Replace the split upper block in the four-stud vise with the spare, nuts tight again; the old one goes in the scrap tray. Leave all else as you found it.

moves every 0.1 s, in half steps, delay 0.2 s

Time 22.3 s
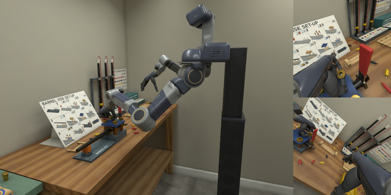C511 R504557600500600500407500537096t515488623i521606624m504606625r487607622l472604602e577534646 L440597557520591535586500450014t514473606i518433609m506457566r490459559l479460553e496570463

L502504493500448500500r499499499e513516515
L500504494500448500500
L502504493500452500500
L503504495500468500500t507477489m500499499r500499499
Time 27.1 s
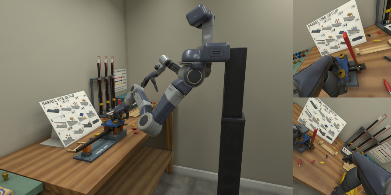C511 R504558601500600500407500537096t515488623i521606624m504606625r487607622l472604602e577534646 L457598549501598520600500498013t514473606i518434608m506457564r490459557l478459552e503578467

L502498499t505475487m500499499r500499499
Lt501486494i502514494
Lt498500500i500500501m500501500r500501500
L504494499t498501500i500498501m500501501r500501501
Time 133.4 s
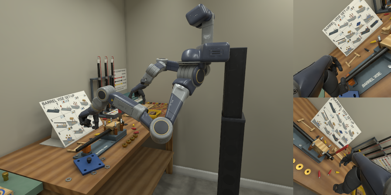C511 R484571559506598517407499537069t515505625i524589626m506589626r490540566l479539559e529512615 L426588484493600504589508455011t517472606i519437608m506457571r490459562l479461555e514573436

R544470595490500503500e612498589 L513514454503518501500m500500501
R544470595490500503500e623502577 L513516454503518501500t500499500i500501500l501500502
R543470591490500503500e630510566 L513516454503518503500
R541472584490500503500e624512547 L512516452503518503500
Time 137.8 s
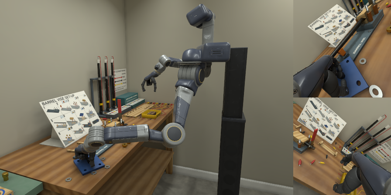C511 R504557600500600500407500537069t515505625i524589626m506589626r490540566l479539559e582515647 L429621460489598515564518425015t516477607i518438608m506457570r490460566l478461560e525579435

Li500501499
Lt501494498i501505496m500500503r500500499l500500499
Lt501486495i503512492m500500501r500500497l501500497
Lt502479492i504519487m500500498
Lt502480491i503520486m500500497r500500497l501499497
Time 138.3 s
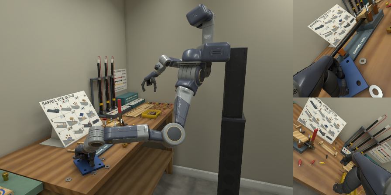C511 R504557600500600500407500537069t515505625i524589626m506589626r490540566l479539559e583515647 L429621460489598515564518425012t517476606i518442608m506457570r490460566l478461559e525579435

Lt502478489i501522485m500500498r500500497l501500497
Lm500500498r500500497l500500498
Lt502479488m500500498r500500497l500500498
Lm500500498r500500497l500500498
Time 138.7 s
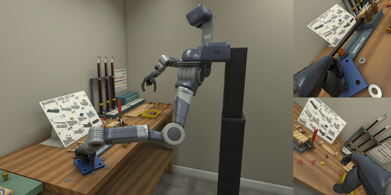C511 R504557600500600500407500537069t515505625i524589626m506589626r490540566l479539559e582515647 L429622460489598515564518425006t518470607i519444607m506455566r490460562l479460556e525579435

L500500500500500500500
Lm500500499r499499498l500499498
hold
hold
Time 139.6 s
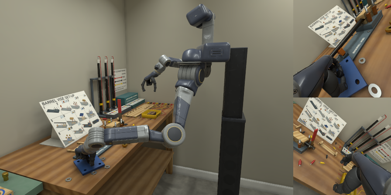C511 R504557600500600500407500537069t515505625i524589626m506589626r490540566l479539559e583515647 L429621459489598516563520425005t518468607i519443609m506455563r490459557l478459551e525579435

Lt501491496i502512494
Lt500501500i500501500r500501500
Lt500502500i500499500
Lt500503500i500497500
Lt500504500i500497499
L500500500t500508499i499488499m500501503r500500503l500501501
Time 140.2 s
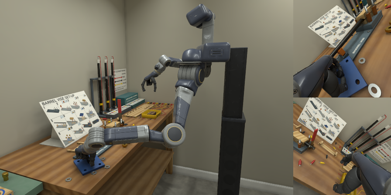C511 R504557600500600500407500537069t515505625i524589626m506589626r490540566l479539559e583515647 L429621459489598516563519425007t517470608i518442609m506455563r490459556l478459551e525579435

Lt499510500i498486499m500502507r500501504l500501503
Lt499509500i499491499m500502507r500499505
Lt499504499m500501507r500500505l501501506
Lt500499499i500501500m500500503r500500504l501501504
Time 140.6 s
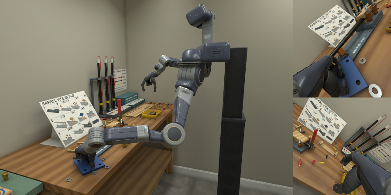C511 R503557600500600500407500537069t515505625i524589626m506589626r490540566l479539559e583515647 L429622459489598515563519425020t517478607i518432608m506456566r490459559l478460552e525579435

Lt500494499m500500504r500501503l500500503
Lm500499505r500500502l500500502
Li500501500r500500502
Lm500499506
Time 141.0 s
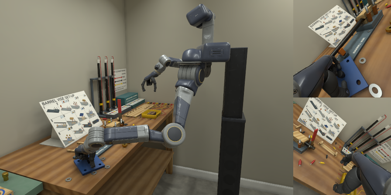C511 R504557600500600500407500537069t515505625i524589626m506589626r490540566l479539559e583515647 L429621459488598515563519425022t517480606i517429608m506457570r490460564l479461558e525579435

Lm500498506
L503504503m500498506
L506508505
L509510508499500496500
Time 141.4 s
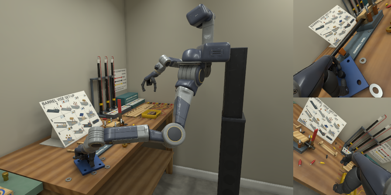C511 R504557600500600500407500537069t515505625i524589626m506589626r490540566l479539559e582515647 L429621459488598515563519425018t517476606i517430608m506457574r490460566l479461559e525579435

L509510508m499500502
Lm499500501
Lm500501500
Lm500501499
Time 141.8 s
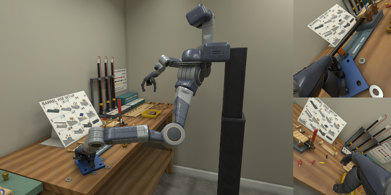C511 R503558600500600500407500537069t515505625i524589626m506589626r490540566l479539559e583515647 L429622460490598515564518425019t517476606i517431607m506455578r490460566l479461559e525579435

Li499499501m500501498
Lm500500499
Li499499501m500502498
Lt501495500i500504501m500502498
hold
Lt500501500i500504501m500501498
Lt500501500i500504501
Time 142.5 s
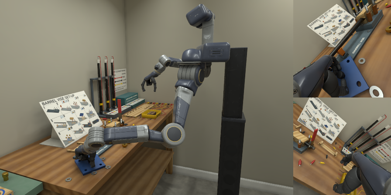C511 R504557600500600500407500537069t515505625i524589626m506589626r490540566l479539559e583515647 L429622460490598515564518425018t517476606i517432607m506456576r490460566l479461559e525579435

Li501504501
Li500504500
Li500505500
hold
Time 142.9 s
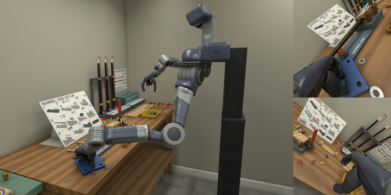C511 R504557600500600500407500537069t515505625i524589626m506589626r490540566l479539559e583515647 L429622460490598515564518425015t517477606i518437607m506456575r490460566l479461559e525579435

Li500504501
Li500504501
Li500504501
Li500505500
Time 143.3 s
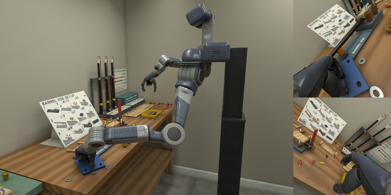C511 R504557600500600500407500537069t515505625i524589626m506589626r490540566l479539559e583515647 L429622460490598515564518425013t517477606i518441607m506456575r490460566l479461559e525579435

Li500505500
hold
Lt501494498i501504498m500500499r500500499
L506506500t501485495i502511493m500500497r500500497l500500498
Lt502478491i504517487l501500497
Lt502479490i503518486m500500497r500500497
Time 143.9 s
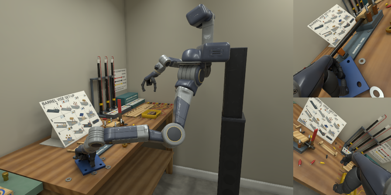C511 R504557600500600500407500537069t515505625i524589626m506589626r490540566l479539559e583515647 L429622460490598515564518425010t517476607i519445608m506456575r490460566l479461559e525579435

Lt502479489i503522485m500500497r500500497l501499498
Ll500500498
Li504522485m500500497r500500497l500500498
hold
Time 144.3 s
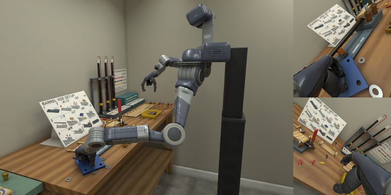C511 R504557600500600501407500537069t515505625i524589626m506589626r490540566l479539559e582515647 L430622459490598515564518425006t518470607i519445607m506454573r490460562l479460556e525579435

Lt502481489i504521485m500500498l500500498
L502504506t501491496i502512494m500500499l500500499
L501502504t500501500i500501500m500500501r500500501l500500501
L501500502t500502500i500499500
L499498503t500504501i500498500
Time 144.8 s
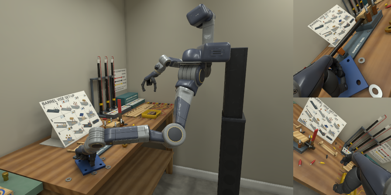C511 R504557600500600500407500537069t515505625i524589626m506589626r490540566l479539559e582515647 L430622459489598515564519425006t517469607i519444608m506453569r491460559l479460553e525579435

L501494502t500504500i500497499
L503490501t499508499i498488499m500501501r500500502l500500502
L504486499t499511498i498483498m500502502
L506484498t498510498i498488499m500502503r500500502l500500503
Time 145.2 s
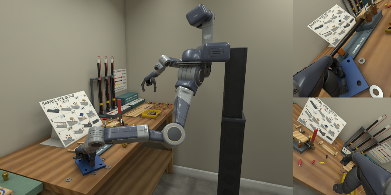C511 R503558600500600500407500537069t515505625i524589626m506589626r490540566l479539559e583515647 L429621459490598515564518425013t517475608i519440608m506453571r491460560l479460555e525579435

L506486500t499502499i499496500m500502502r500500502
L506492500498502501500t501496500
L506498500499504503500r500500502l500500501
L506498500501506502500r499500502l500500501
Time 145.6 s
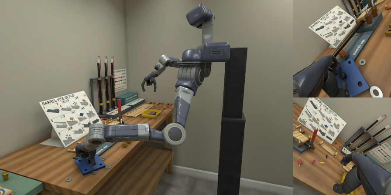C511 R504557600500600500407500537069t515505625i524589626m506589626r490540566l479539559e583515647 L430618459490598515564518425027t516483606i517427607m506456574r491460563l478460558e526579434

L506496500m500500501
Lt500499500r500500501l501500501
Lr500500501
hold
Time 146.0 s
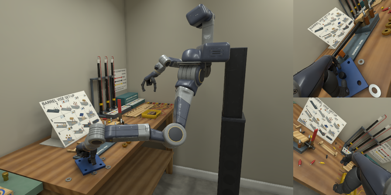C511 R503557600500600500407500537069t515505625i524589626m506589626r490540566l479539559e583515647 L431618459489598515561518423022t517479607i517428608m506456574r490460565l478460559e526579434

hold
L503502501
L505504503
L505506503
L503508503
L501510504
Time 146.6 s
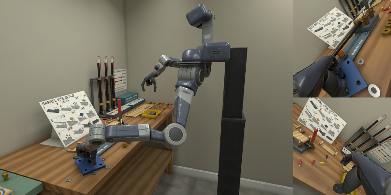C511 R504557600500600500407500537069t515505625i524589626m506589626r490540566l479539559e583515647 L431619459489598515561518423022t517478606i517428608m506456575r490460566l479460559e526579434

L501512502
L501512502
L501514502
hold
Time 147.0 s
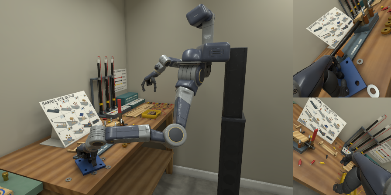C511 R504557600500600500407500537069t515505625i524589626m506589626r490540566l479539559e583515647 L431620460489598515561519423022t517478606i517428608m506456573r490460566l479460559e526579435

hold
L504512499
hold
Lt500496500i500504500m500500504
Li500505500
Lt500496500i500505500m500500503
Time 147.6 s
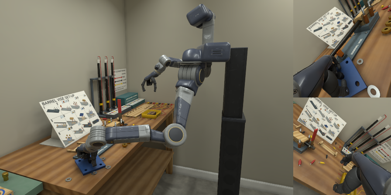C511 R504558600500600500407500537069t515505625i524589626m506589626r490540566l479539559e582515647 L431621460488598515561519423021t517478606i517428608m506456571r490460566l479460559e526579435

Li500505500
Li501505500
Lt500503500i501505500
Li501505500
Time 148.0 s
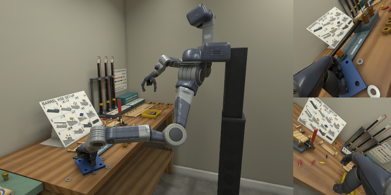C511 R504557600500600500407500537069t515505625i524589626m506589626r490540566l479539559e582515647 L431621460488598515561519423014t517474607i517434608m506456571r490460566l479460559e526579435

Li500505500
L504512499i500505500
Li500505500
Li501505500
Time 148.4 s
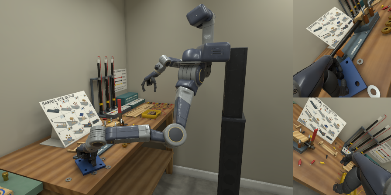C511 R504557600500600500407500537069t515505625i524589626m506589626r490540566l479539559e582515647 L431621460489598515561519423014t517477607i518440608m506456571r490460566l479460559e526579435

L504512499t500497499i500503498
Lt501489497i502508494m500500501r500500498l500500498
Lt501482493i503515489m500500499r500500497
Lt502479490i504519486m500500497r500500497l500500497
Lm500500497r500500497
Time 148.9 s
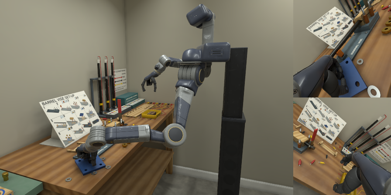C511 R504557600500600500407500537069t515505625i524589626m506589626r490540566l479539559e582515647 L431621460489598515561519423009t517473606i519444607m506456570r490460565l479460558e526579435

Lt502480490i504522486m500500497r500500497l501499498
Lt501481491m500500497r500500497l501499498
Li504522485r500500497l501499498
Lt499488493i503512490
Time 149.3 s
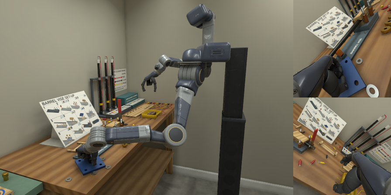C511 R504557600500600500407500537069t515505625i524589626m506589626r490540566l479539559e582515647 L431622460489598515561518423004t519468606i519444608m506455565r490460561l479460556e526580435

L501500496t499499499i500498500m500500502r500500501l500500501
Lt499505502i499491504
L501498496t499506502i499490503m500500502
L501494496t499507502i499491503m500500502
L501492496t499506500i499493500
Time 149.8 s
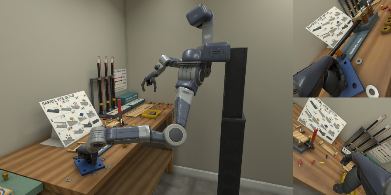C511 R504557600500600500407500537069t515505625i524589626m506589626r490540566l479539559e583515647 L431622461489598515561518423000t520466605i520450605m506454563r490460561l479459555e526580436

L503488497t498511500i498485500m500501505r500500502l500500501
L503486497t498509501m500501505l500500502
L501488497t498503500m500500505r500500502
Li499497500m500501505r500500502l500500502
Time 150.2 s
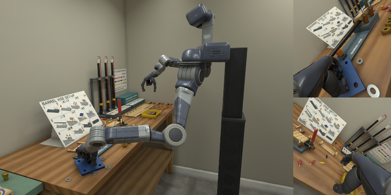C511 R503557600500600500407500537069t515505625i524589626m506589626r490540566l479539559e582515647 L431620460489598515561518423015t519475606i518437608m506454565r490460561l479459556e526579435

Lm500501504r500500502
L502498499m500501503r500500502l500501501
Lr500500502
Lm500500501l500501501
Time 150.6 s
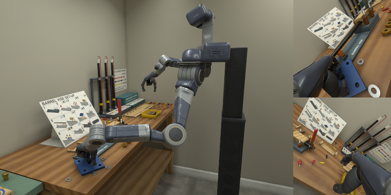C511 R504557600500600500407500537069t515505625i524589626m506589626r490540566l479539559e583515647 L431619459489598515561518423022t517479606i517428608m506456572r490460564l478459558e526579435

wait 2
L501500497l501500501
L499500496
L499500496
L499500496
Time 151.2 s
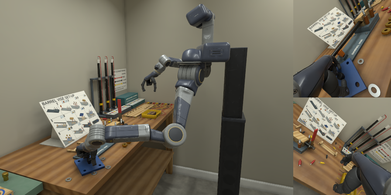C511 R504557600500600500407500537069t515505625i524589626m506589626r490540566l479539559e583515647 L431619459489598515561518423021t517478606i517428608m506456574r490460566l479461560e526579435

L499500498
L500502500
L501506502
L503508501
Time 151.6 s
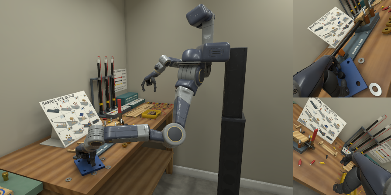C511 R504557600500600500407500537069t515505625i524589626m506589626r490540566l479539559e583515647 L430620458489598515561518423021t517478606i517428608m506456574r490460566l479461560e525578435

L503508501
L503510501
L503512501m500501502
L503514501
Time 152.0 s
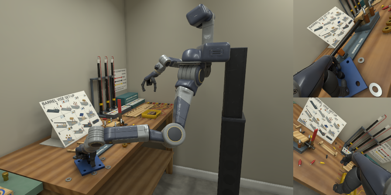C511 R504557600500600500407500537069t515505625i524589626m506589626r490540566l479539559e583515647 L430621459489598515561519423021t517478606i517428608m506456573r490460566l479461560e525579435

hold
hold
Lt500496500i500504500
Lt500495500i500505500m500500503
Li500505500
